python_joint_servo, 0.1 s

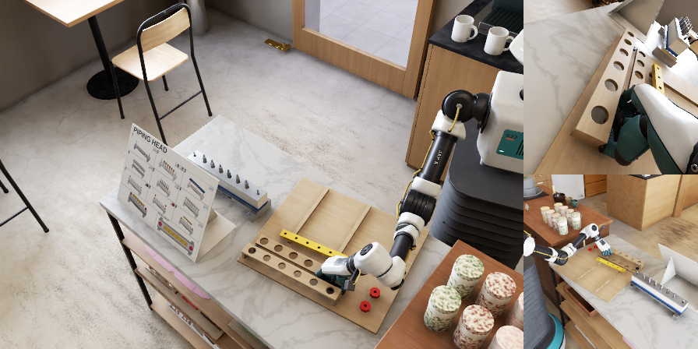R joints 45 6 65 -33 -100 92, 579 -394 803, 13 -2 -99, -19 -98 0, 8, tips 18 30 106, 18 62 107, 7 44 71, -10 40 63, -21 39 57. Torso joints 264. Base. Camera 1364 -185 2160, -61 -32 -73, -41 91 -6
arm.servo_j([0.788, 0.110, 1.128, -0.578, -1.745, 1.614])
arm.gripper.move(0.008)
arm.move_thumb(0.018, 0.030, 0.106)
arm.move_index(0.018, 0.062, 0.107)
arm.move_middle(0.007, 0.044, 0.071)
arm.move_ring(-0.010, 0.040, 0.063)
arm.move_little(-0.021, 0.039, 0.057)
torso.move(0.264)
base.move(0.000, 0.000, 0.000)

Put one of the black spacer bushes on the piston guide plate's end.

arm.servo_j([0.790, 0.111, 1.137, -0.579, -1.756, 1.606])
arm.gripper.move(0.004)
arm.move_thumb(0.018, 0.031, 0.105)
arm.move_index(0.019, 0.058, 0.106)
arm.move_middle(0.007, 0.044, 0.069)
arm.move_ring(-0.010, 0.040, 0.061)
arm.move_little(-0.021, 0.040, 0.055)
